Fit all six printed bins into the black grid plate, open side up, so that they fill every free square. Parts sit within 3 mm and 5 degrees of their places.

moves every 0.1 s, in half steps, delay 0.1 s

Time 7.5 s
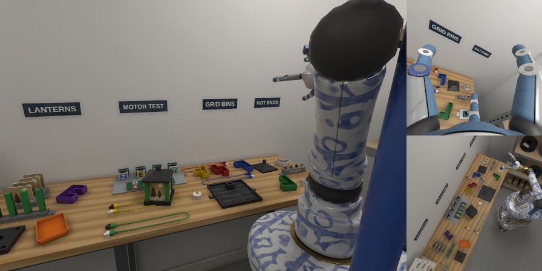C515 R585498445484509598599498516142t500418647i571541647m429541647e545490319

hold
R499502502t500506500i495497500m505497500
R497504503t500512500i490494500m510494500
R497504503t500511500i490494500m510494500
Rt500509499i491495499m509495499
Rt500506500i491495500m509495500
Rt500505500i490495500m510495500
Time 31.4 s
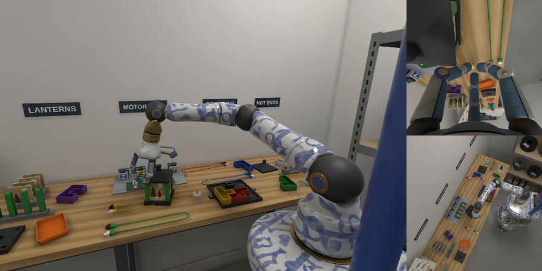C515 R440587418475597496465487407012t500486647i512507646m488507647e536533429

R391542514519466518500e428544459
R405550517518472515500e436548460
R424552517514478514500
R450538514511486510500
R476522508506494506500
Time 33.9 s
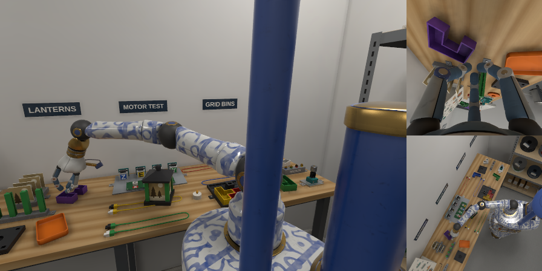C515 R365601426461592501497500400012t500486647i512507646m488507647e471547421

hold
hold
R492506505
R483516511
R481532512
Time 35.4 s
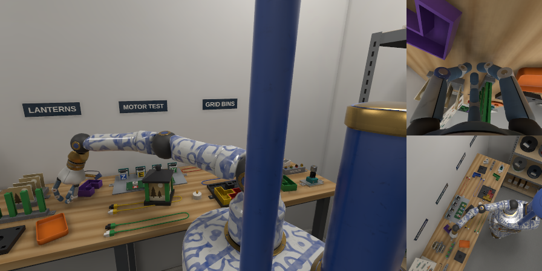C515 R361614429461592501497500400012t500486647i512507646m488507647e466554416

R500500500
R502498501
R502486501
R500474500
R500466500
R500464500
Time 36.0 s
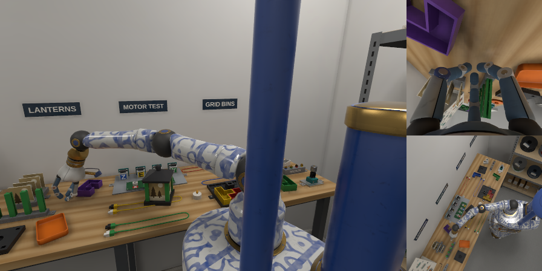C515 R361609429461592501497500400012t500486647i512507646m488507647e466552416

R500470500
R500480500
R500490500
R500496500
hold
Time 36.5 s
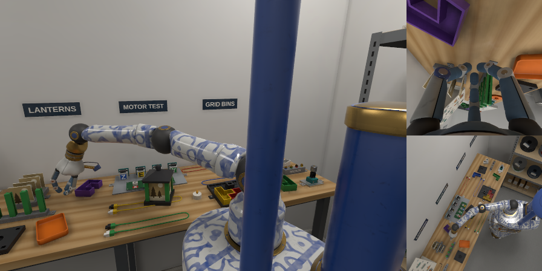C515 R361605429461592501497500400012t500486647i512507646m488507647e466549415

hold
R505500504
R510502512
R522502527501498498500e520510522
R534504542e528508534
R540506548
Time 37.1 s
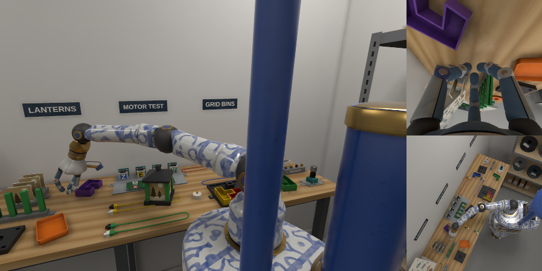C515 R363605432461592501498500400012t500486647i512507646m488507647e468550418

R539508546
R527510531
R513514517
R504520506
R502524501
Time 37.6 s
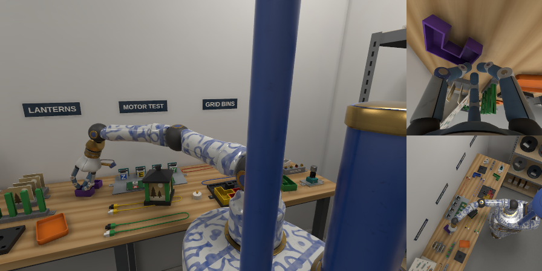C515 R371608442461592501498500400012t500486647i512507646m488507647e475551426

R500524500
R500520500
R500512500
R502506501
hold
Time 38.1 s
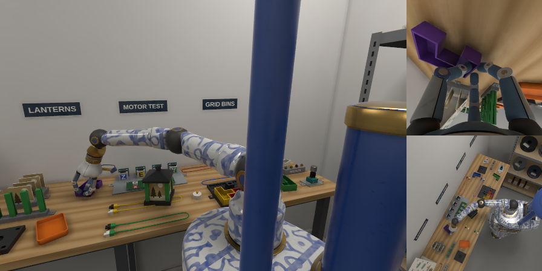C515 R371613442462592501498500400012t500486647i512507646m488507647e475553426

R500502500
R500500500
hold
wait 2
Rt500506500i496498500m505497500
hold
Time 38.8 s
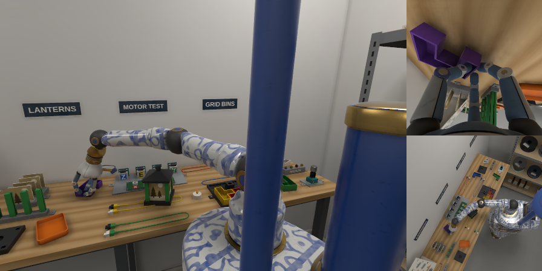C515 R371614442462592501498500400012t500486647i512507646m488507647e475553426

Rt500506500i496497500m505497500
Rt500500499i496497500m501499499
Ri495496500
Ri494496499
Rt500511495i490494493m511493494
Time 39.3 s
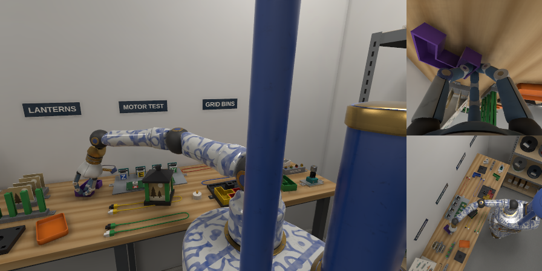C515 R371614442462592501498500400004t500488647i507505648m491506647e475553426

Rt500519490i482489485m521488486
Rt500524486i476485478m527484479
Rt500522487
R500494500i477485480m524485480
R500484500
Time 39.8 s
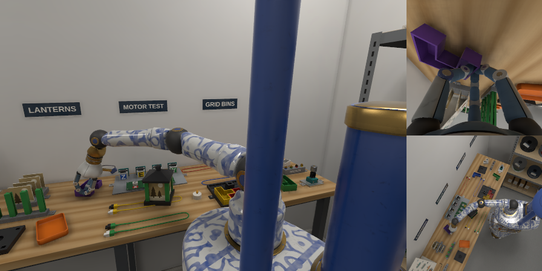C515 R371614442462592501498500400000t500491646i505504646m495504645e475553426

R502464501
R508440503498504499500e508478503
R524424509492516499500
R547420517484532496500t500522487
R570418523475548493500
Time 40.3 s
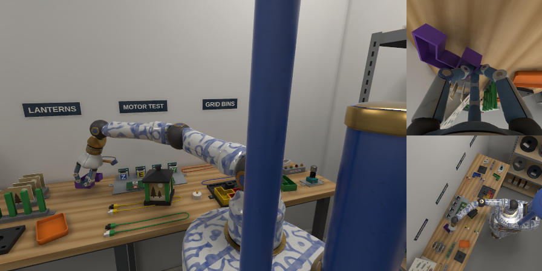C515 R375600443462593500489496401000t500491646i505504646m495505645e480545429

R589418530469562491500
R599420533466570488500e569452531
R603422533467572486500e568456524
R604436529467572484500e572458519
R605458527467574484500e572468519
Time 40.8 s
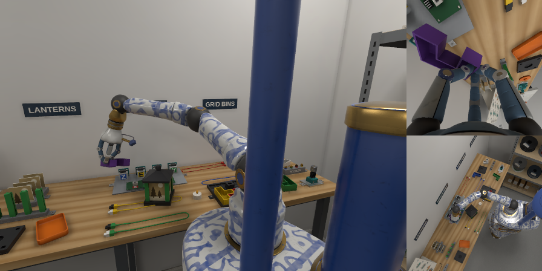C515 R398580451469595496438476425000t500492646i505505646m495505646e496534436

R605478527470574483500
R603492526472574484500
R604498525473574482500
R605502521473574480500e572484507
R606500519476574479500e573484503
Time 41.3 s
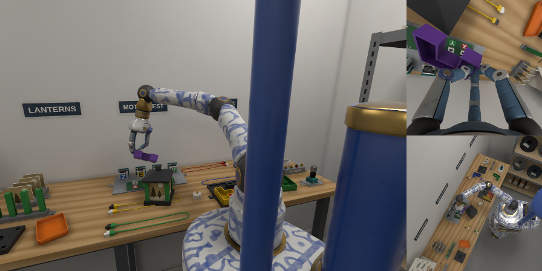C515 R430574458478597489402478498000t500492646i505505646m495505646e522525441

R606500519476576479500e572480496
R607500517478576477500e567476490
R605502514479574475500
R605500514481574476500
R606500513484576475500e559470477
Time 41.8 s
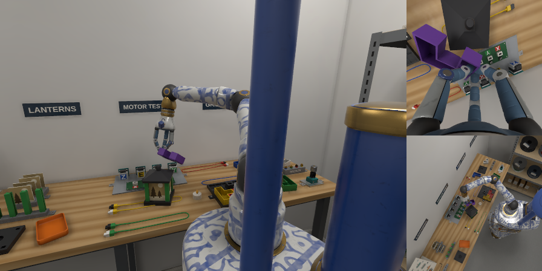C515 R459574463488598482425503566000t500492646i505505646m495505646e541518437

R607500511484576473500e556472475
R605500508485574471500e549472471
R606500506487574472500e546470468
R607500504489574471500e542470466
R605508504492572469500
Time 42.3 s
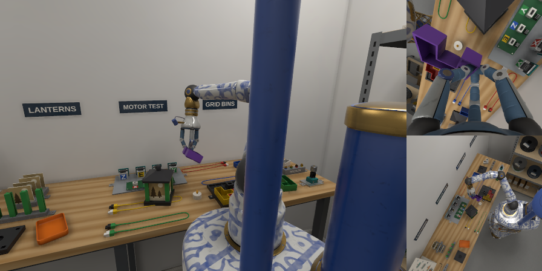C515 R489574465496597475491525597000t500492646i505505646m495505646e556510429

R604522501492572469500
R604538499493572468500e529482472
R606554500495572466500e528492480
R605566497497572467500e525496484
R605570493498570465500e520498486
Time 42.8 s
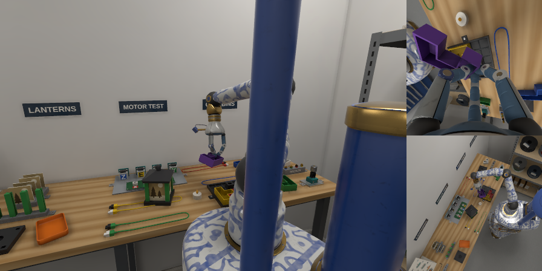C515 R518584465505595468562522575000t500492646i505505646m495505646e564505422

R596566494499564468500e515504493
R580562495502554471500e513508498
R557548495501538479500
R531526496502520488500
R513512500502508494500
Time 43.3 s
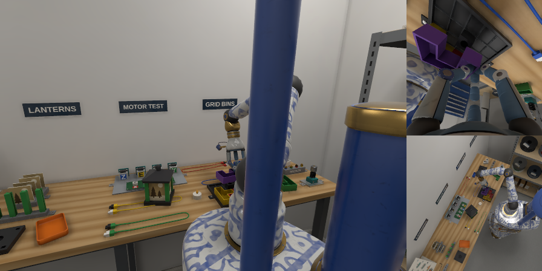C515 R539600463512592464593503537000t500492646i505505646m495505646e567507421

R504504499
R500500500500500500500
hold
hold
hold
R503504497497502503500
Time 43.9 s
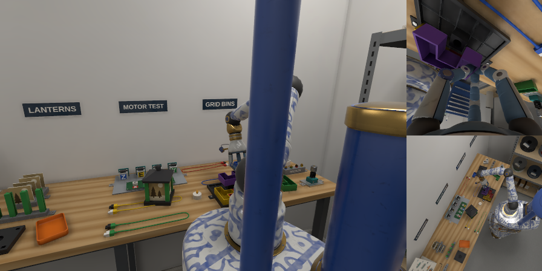C515 R541601463513592464594500533000t500492646i505505646m495505646e567507421

R505508493494506504500
R504510495494506504500
R503512497
R501512498
R501512498
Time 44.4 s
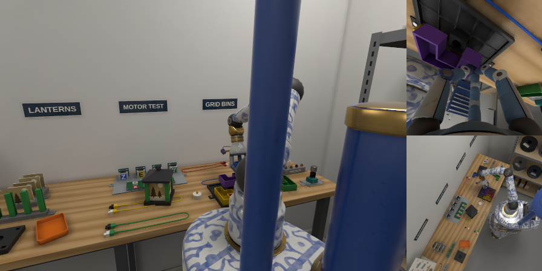C515 R542604462509591460595504530000t500492646i505505646m495505646e569509422

R500512500
R500514500
R500514500
R499516497
R497518497
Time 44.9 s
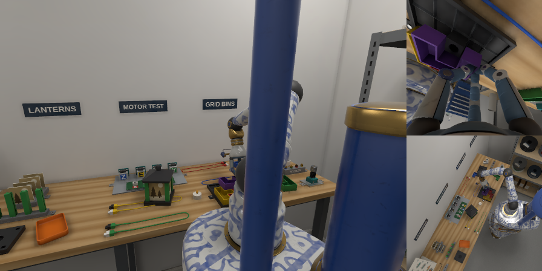C515 R542608461509591460595504530000t500492646i505505646m495505646e569511423

R499518497e509512505
R499516497
R500514500
R500512500
R500508500
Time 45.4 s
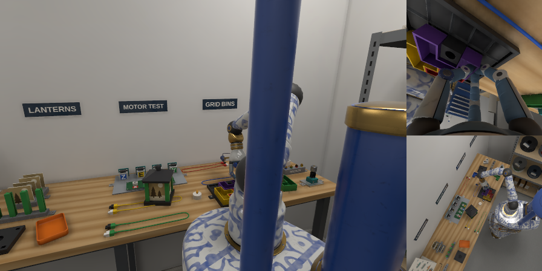C515 R542613461509591460595504530000t500492646i505505646m495505646e570514425

R500504500
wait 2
Rt500511494i488492491m513492491
Rt500501500i499500500m501500500
Rt500499500i501500500m499500500
Rt500498500i501500500m499500500
Rt500498499i502500499m499500499
Rt500498499i502501499m498501499
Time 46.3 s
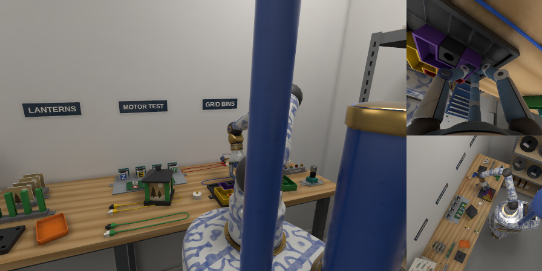C515 R542613461509591460595504530004t500489647i507506647m493506646e570514425

Rt500497500i503501500m497501500
hold
Ri503501500
Rm498500500
R500494500m498500501
R500486500i502500501
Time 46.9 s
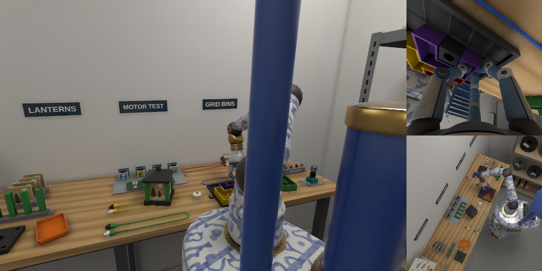C515 R542613461509591460595504530011t500486647i511508646m489507646e570514425

R504472499
R511454500502502501500m499500500
R530452505508502501500
R559468508516504502500e530472453
R587486512522506504500e546478442
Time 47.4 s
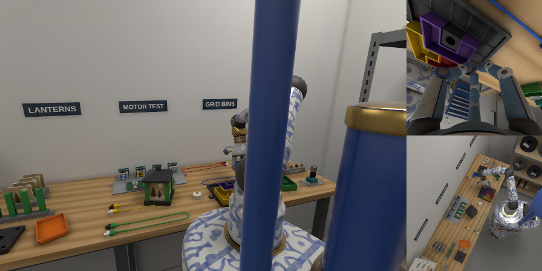C515 R549603462508594467596502528013t500486647i513508647m488507647e573507417

R610494514528506506500e550478431
R622498516532508505500e552482427
R626500516535508504500e552490427
R626500516535508504500e551498429
R624500517534508506500e550510433
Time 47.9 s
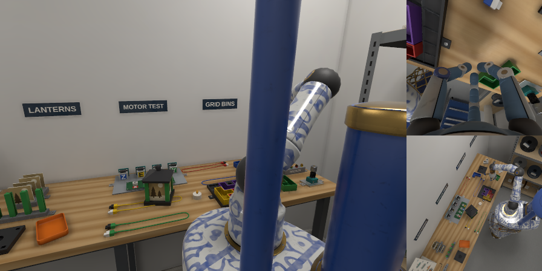C515 R578603467501600492597500522013t500486647i513508647m488507647e584503402

R614502515532508505500e546518442
R598508512526508505500e542524454
R569510508518506502500e532522469
R538508505510502502500e519516483
R514504503506500500500
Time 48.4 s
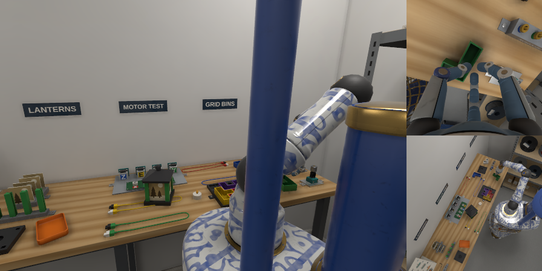C515 R603605471497599516599501516013t500486647i513508647m488507647e597508388

R504502501
hold
hold
R496512499498500499500
R492524497
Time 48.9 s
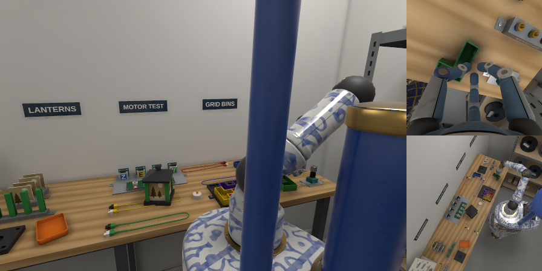C515 R604605471497598517599500516013t500486647i513508647m488507647e597509387

R494528498
R498528499
R500524500
R500518500
R500512500
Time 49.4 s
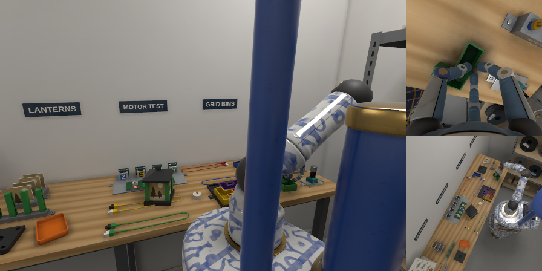C515 R604613471497599517599500516013t500486647i513508647m488507647e598512389

R500508500
hold
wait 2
Rt500506500i495497500m504497500
hold
Rt500506500i495497500m505497500
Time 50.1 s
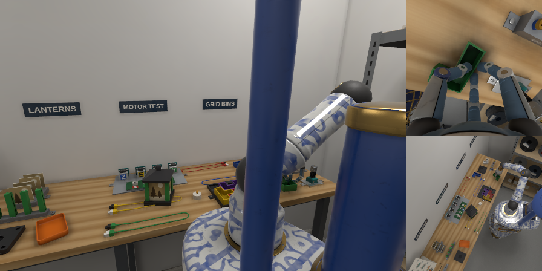C515 R604614471497599517599500516011t500487647i512507647m488507647e599512390

Rt500501499i494496499m500500499
Rt500503498i497498498m502498498
Rt500511494i489492492m512493493
Rt500519489i481488485m521487486
Rt500523486i477484481m524485481
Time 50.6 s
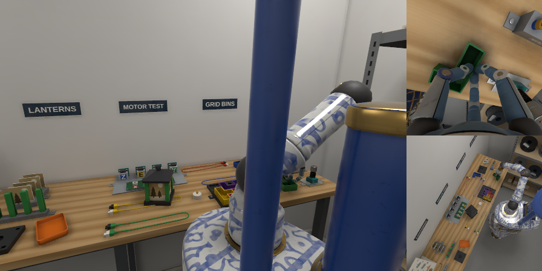C515 R604614471497599517599500516001t500491647i506505646m493505646e599512390

R500494500m522485482
R500486500m521485483
R496468499500498500500i477485481m522485482
R492446497e492478482
R476442491500498500500e485470478
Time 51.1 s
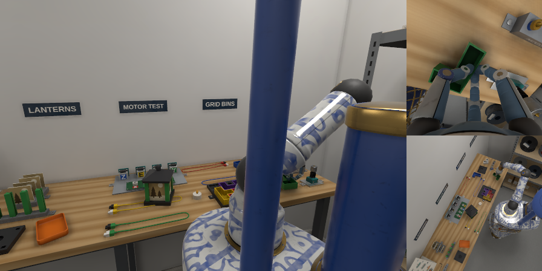C515 R603611470497599517599500517000t500492646i505505646m494505645e598510389

R454452481500496500500e477460477
R431468473500494500500e471458479
R414486467500492500500e468458482
R403498461499490502500e465460485
R402500460499490502500e464462489
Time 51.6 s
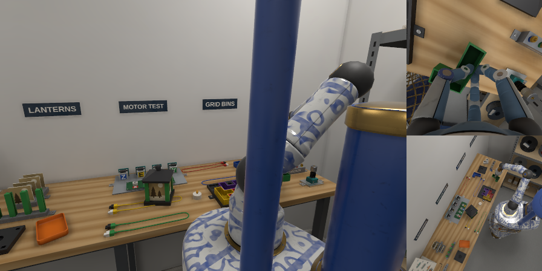C515 R589600465497598517598499521000t500492646i505505646m494505645e591499382

R402500460499490502500e462466493
R402500460497490501500e459468496
R408502465499490502500e462472499
R422508470499492502500e469480504
R444510478
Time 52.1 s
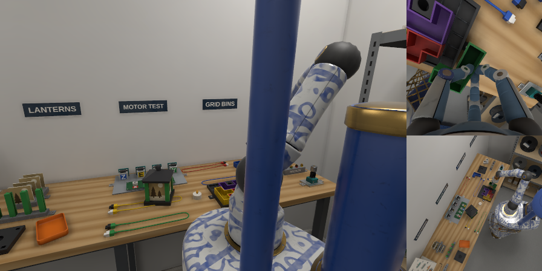C515 R562600454496599517595499530000t500492646i505505646m494505645e579489381

R468508489499498502500
R487504495499498502500
hold
hold
hold
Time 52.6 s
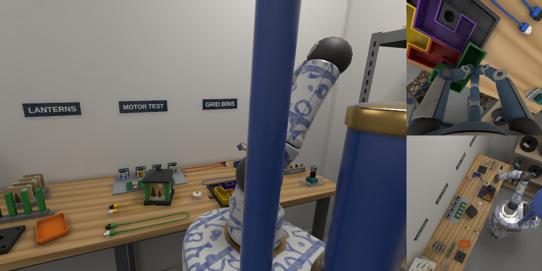C515 R554602451495599516595500533000t500492646i505505646m494505645e575487382

R502506501499500504500
R504514501496498505500
R502516501497498503500
R500514500
R501512498
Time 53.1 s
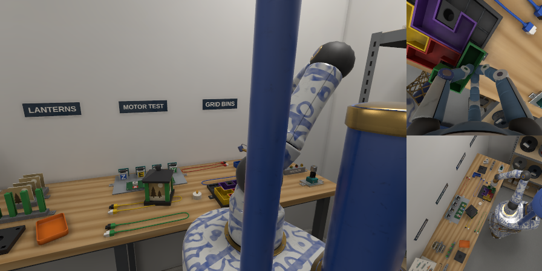C515 R554605451492599514594503533000t500492646i505505646m494505645e578490383

R501512498
R498514499
R497516501
R497518501
R497518501
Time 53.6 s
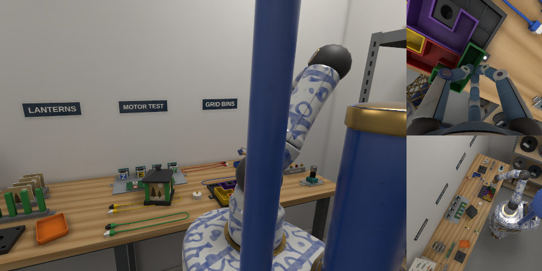C515 R554609451492599514594503533000t500492646i505505646m494505645e578491387

R497516501
R500514500e509510510
R501512498e511508506
R503508499e502504505
R500504500
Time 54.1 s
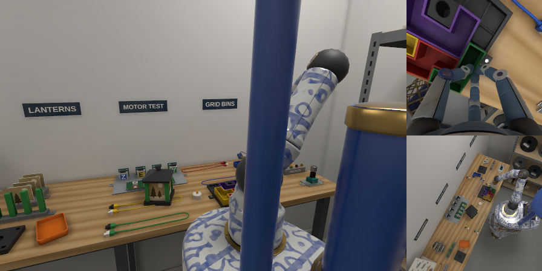C515 R554613451492599514594503533000t500492646i505505646m494505645e580493390

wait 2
Rt500511494i488492491m512492492
Rt500500499i499500500m501500500
Rt500499500i501500500m499500500
Rt500499500i501500500m499500500
Rt500499499i501500499m498500499
Rt500498499i502501499m498501499
Rt500497500i503501500m497501500
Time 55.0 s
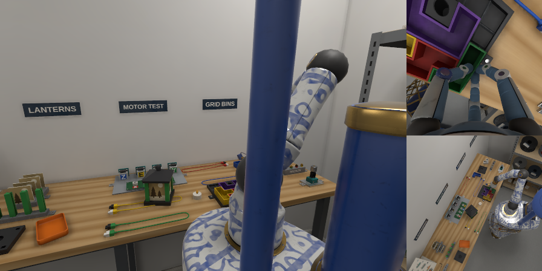C515 R554614451492599514594503533005t500488646i507507646m492507645e580493390

Ri503501500m497501500
R500496500t500499500i501500500m499500500
R500486500
R503470503500502500500
R508452507500504500500
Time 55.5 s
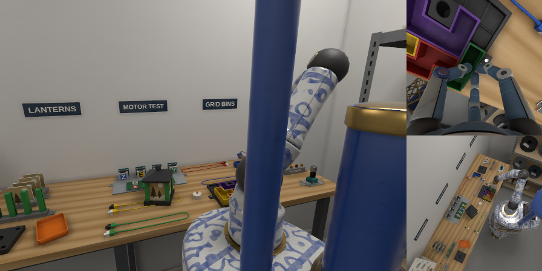C515 R554610451492599514594503533009t500487646i509507646m490507645e579491388

R520454520501510498500i502500501m499500501
R537470539501518498500
R555486560501528496500t500499501i502500501m498500501e509514522
R568496576502536494500e512522538
R577500583505540493500i501500500e508526548
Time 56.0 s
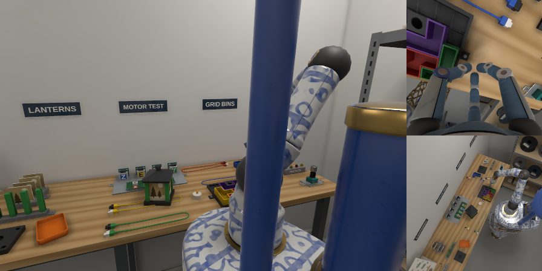C515 R564603462497599516599500516011t500486647i511507647m489507646e579491387

R581500587505540493500i501500500e506528549
R581500587506540494500e504532553
R581502587509542493500e504536553
R581502587509542493500e504538554
R583500587511542493500e501544556
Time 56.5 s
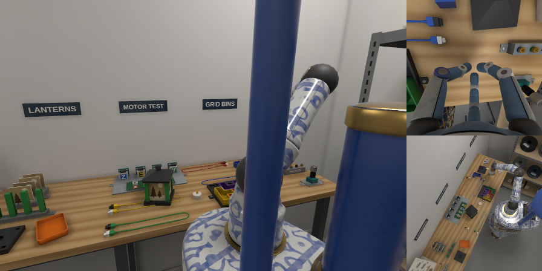C515 R589603488510598520596496473012t500485647i512507647m488507646e582503404

R583500587511540493500e499548557
R581502587513540494500e498556559
R581502589515540495500e495562560
R581502589515540493500e490572562
R573504580515536493500e488578562
